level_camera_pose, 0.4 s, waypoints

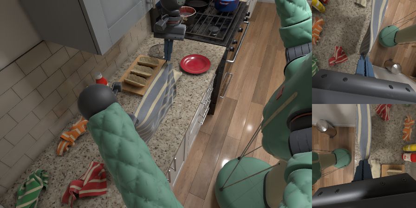R 5 492 654, -13 95 -28, -97 -7 21, 2. L -138 533 345, 9 96 26, 93 1 -37, 2. Base. Camera 1366, -6 76 64, 100 8 0
R501623414487595472403493521002 L466633336509596526593501463002 B500500500

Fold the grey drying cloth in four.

R505626416485594470410499543000 L462628333509598517589500454000
